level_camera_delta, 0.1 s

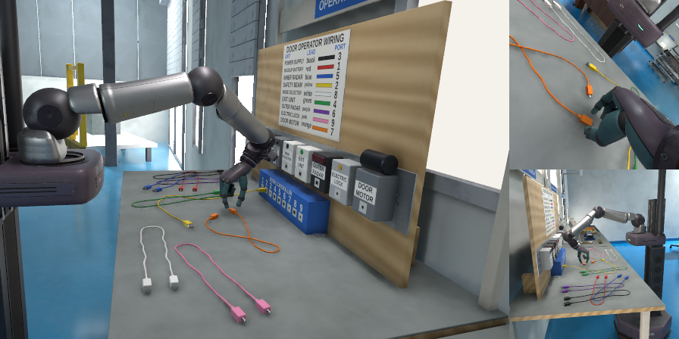R -50 360 1140, 0 100 -1, -85 -1 -53, 16, tips 15 25 124, 15 68 126, 7 43 74, -10 40 66, -21 40 59. Base. Camera 392, 1 21 98, 100 -6 0

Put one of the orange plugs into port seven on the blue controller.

R502515497500500500500t500500500i499500500m500500499r500500500l500500500 B500500500
